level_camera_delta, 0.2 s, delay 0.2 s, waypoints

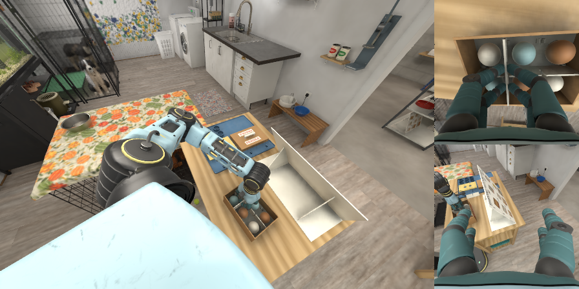R 509 315 -39, -9 49 87, 100 2 9, 112, tips 19 -66 131, 19 66 131, -19 66 131, -19 -66 131. L 120 630 233, -2 100 3, 51 4 -86, 0, tips 19 7 131, 19 -9 132, -19 -7 131, -19 10 131. Base. Head 52 49. Camera 706, 0 75 66, 100 0 0

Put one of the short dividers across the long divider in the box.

R500500500 L500509500500500499501t500498499i500504499m500503499r500497499 B500500500 E498500
